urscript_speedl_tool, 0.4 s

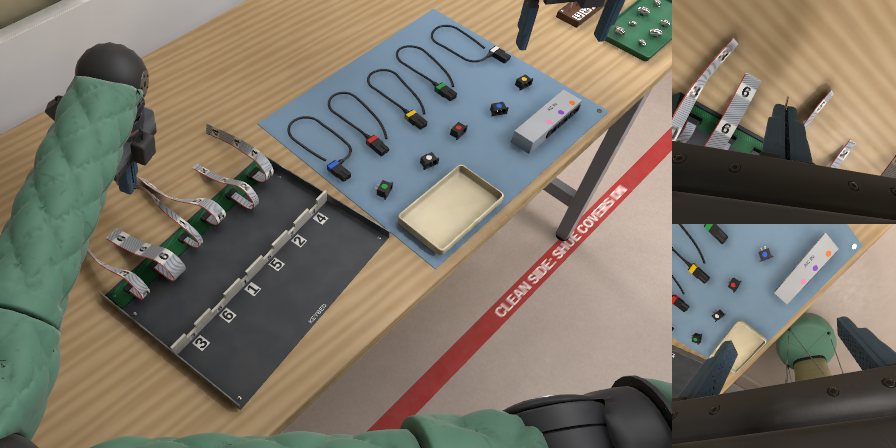R 329 579 744, 0 100 0, 99 0 15, 110. L -324 742 600, -17 98 -4, 33 9 94, 2. Camera 815, 0 82 58, 100 0 0

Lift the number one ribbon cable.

speedl(in_tool([0.000, 0.000, 0.000, 0.00, 0.00, 0.00]), a=5) # right
rq_move(0) # right
speedl(in_tool([-0.053, -0.071, -0.136, 0.28, 0.31, -0.88]), a=5) # left
rq_move(255) # left
